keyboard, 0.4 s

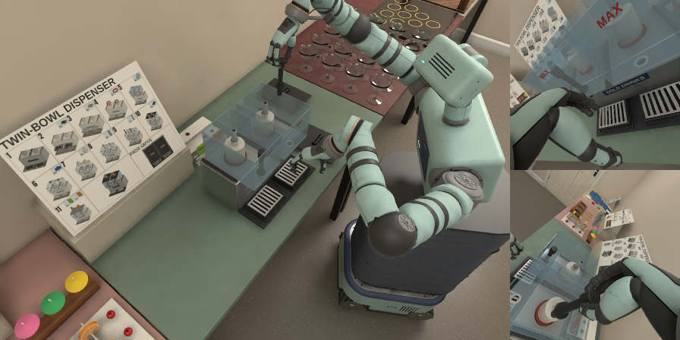R 77 597 858, 1 100 0, -80 1 -60, 15, tips 13 25 104, 20 52 105, 5 52 106. L 162 824 657, 0 100 0, 99 0 -11, 65, tips 13 0 105, 20 -78 106, 6 -78 105. Base. Camera 1807, 1 78 62, 100 -1 0

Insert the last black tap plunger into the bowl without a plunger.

R> d21 f60 s57 q11 x14
